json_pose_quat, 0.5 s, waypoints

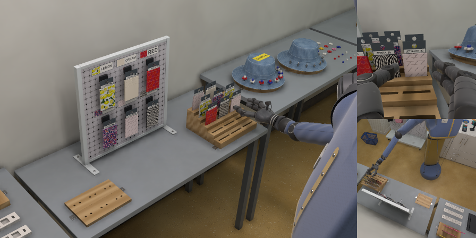R 503 -1115 885, 89 -45 -5, -46 -88 -11, 85, tips 0 -55 177, 15 53 178, -15 53 178. Base. Camera 221 834 2076, 26 -79 -56, -94 -34 5
{"arm": {"position": [0.503, -1.115, 0.885], "rotation": [0.122, 0.694, -0.209, 0.679], "gripper": 0.085, "thumb": [0.000, -0.055, 0.177], "index": [0.015, 0.053, 0.178], "middle": [-0.015, 0.053, 0.178]}, "base": [0.000, 0.000, 0.000]}

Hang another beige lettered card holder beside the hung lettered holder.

{"arm": {"position": [0.501, -1.120, 0.885], "rotation": [0.124, 0.694, -0.211, 0.677]}}
